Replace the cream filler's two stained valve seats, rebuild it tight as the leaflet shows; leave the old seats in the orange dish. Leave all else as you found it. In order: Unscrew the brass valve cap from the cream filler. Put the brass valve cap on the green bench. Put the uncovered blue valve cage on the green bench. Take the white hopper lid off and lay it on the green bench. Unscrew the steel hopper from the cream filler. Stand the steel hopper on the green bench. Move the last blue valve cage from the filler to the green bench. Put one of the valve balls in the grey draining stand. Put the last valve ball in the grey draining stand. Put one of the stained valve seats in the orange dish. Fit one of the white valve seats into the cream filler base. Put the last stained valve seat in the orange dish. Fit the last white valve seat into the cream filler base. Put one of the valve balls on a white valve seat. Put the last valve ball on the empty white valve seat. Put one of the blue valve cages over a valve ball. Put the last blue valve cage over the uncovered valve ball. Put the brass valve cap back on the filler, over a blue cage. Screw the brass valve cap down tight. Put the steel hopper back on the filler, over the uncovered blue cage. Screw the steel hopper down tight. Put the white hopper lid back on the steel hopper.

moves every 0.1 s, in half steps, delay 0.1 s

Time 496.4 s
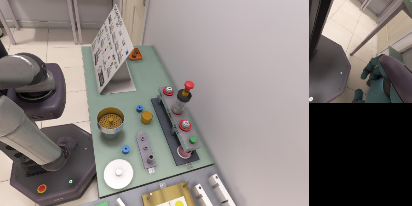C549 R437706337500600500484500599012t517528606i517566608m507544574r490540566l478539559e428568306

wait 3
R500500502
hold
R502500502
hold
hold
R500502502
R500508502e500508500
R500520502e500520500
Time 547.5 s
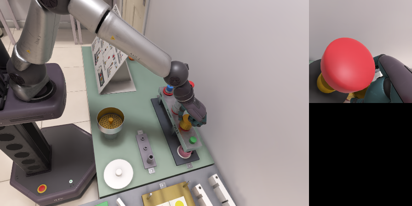C549 R560631349500600501592501461044t513516624i524575625m506575625r490543556l478541551e454544372

R496502501498580500500t501508499i500496499m500496499
R496502501496546501500t500499500i500501500m500501500
R498502502498490502500t499497500i499503500m500503500
R498504502498438502500t499494500i499504500m500504500
R498502500500402502500t501490500i499509500m500509500r500498504l500500503
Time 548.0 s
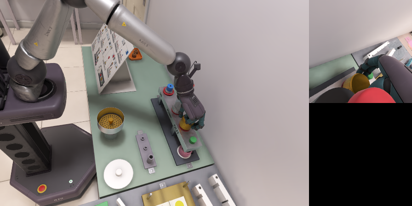C549 R560632349500600501581501441051t513513624i524579625m506579625r490543556l478541551e456546380

R498498500500386500500t502493500i500509500m500510500r500499504l500499503
R500494500500380498500t502497500i500505500m500505500r500498507l501498506
R502492500500374498500i501500500l500499504
R502490500501368496500i500498500m500498500r500500504l500500503
R502488500503360496500r500500502l500500502
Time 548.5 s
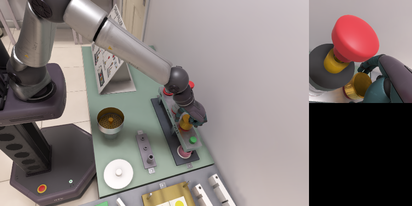C549 R559633349497600499599503515064t514507624i524586625m506587625r490541563l478540557e453547351

R500488498503352494500r500500502
R500490498505346497500
R499492496505344497500r500500502l501500501
R497496495504356499500
R495500495504376499500t500507500i500494500m500494500l501499501
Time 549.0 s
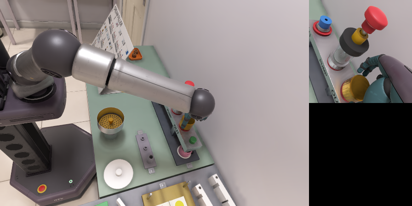C549 R560631349500600499543501590063t515507624i523585625m506586625r490541566l479540559e465568331

R494500497502412500500t500513500i500488500m500488500
R494500499502452500500i500488500m500488500
R496500501500510502500t500511500i500490500m500489500
R496500501500562502500t500506499i500498499m500499499r500500499
R496498501500606500500t502517497i499494498m500495497r500500497l500501498
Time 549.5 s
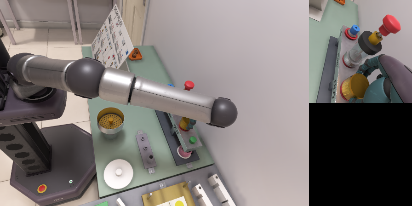C549 R560632349500600500519500598046t514514625i524576626m506575626r490541566l479539559e471576332

R496500499500634500500t504528494i498489498m499491496l501500497
R496498501500650498500t504528494i498488498m499489497r500500497
R495500503500654498500t504529493i499485498m500486497r500500497l501501497
R495500503500650498500i499485497l501500497
R496500501500644498500t504530492r500500497
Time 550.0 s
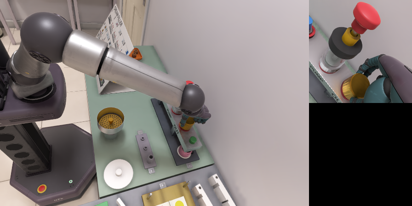C549 R560632349499600499590502544044t513517624i524576625m506576625r490541561l479540555e454552341

R496500501500636498500r500500497l500500498
R496500501500628498500
R497498504498624498500t506529493i498485497m499486496r500501497l500501498
R497498504498616498500
R499498504496608497500t505522495i498488498m500489497
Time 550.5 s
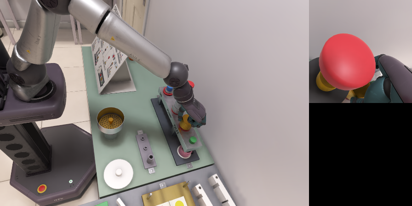C549 R560632349499600501592501461044t514517624i524576625m506576625r490541558l479540552e454544372

R499496504496580497500t501508499i499496499m501496499r500500501l500500501
R499496504496552499500t499499500i500501500m501501500
R499496504498526500500t499497500i500503500m500503500r500499501
R500498502t500495500i500505500m500505500
Rt501490500i500510500m500510500r500500502l500499502
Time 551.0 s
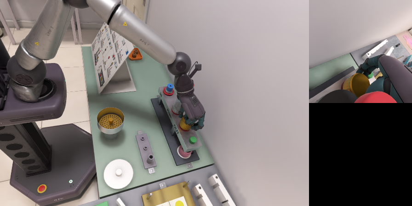C549 R560632349500600500572500431050t513514624i524579625m506580625r490540559l479540553e457547385

Rt502493500i500507500r500500502l500499504
Rt502496500i500503500m500504500r500501505l500499503
Rm500499500
Rr500500503l501500502
Rt500501500r500500502
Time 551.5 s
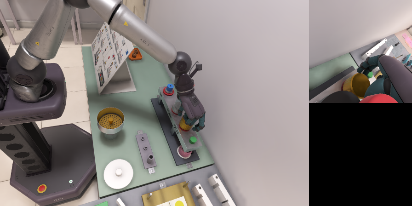C549 R560632349500600500572500431063t515508624i524586625m506586625r490541564l479539558e457547385

hold
Rr500500502l500500502
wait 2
R498500498500464500500
R498502498500426500500
R496500497500396500500
R496498497500384500500
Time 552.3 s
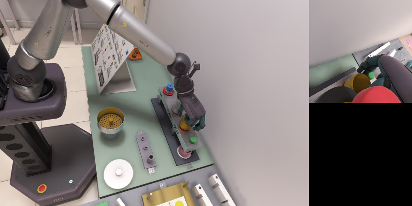C549 R560633349499600500584501446062t515508624i524586625m506585625r490541566l479539559e455545376

R498494498500378498500
R500492498500372498500i499500500e483530313
R500490498503366496500
R500488498503358496500
R501488496505350495500
